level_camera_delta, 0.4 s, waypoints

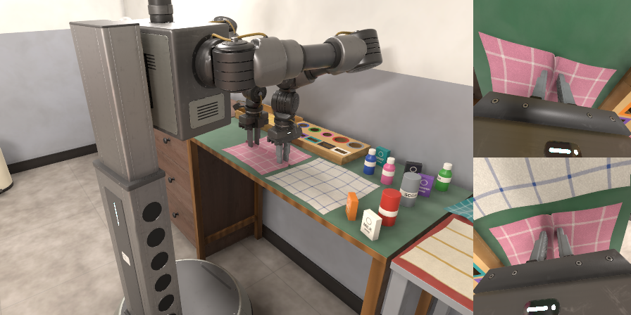R 155 534 1063, 0 100 0, -81 0 -59, 20. L 59 534 1205, 0 100 0, 81 0 59, 20. Base. Camera 547, -1 44 90, 100 2 0

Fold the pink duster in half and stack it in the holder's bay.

R501503500499500500495 L500502501500500499495 B500500500
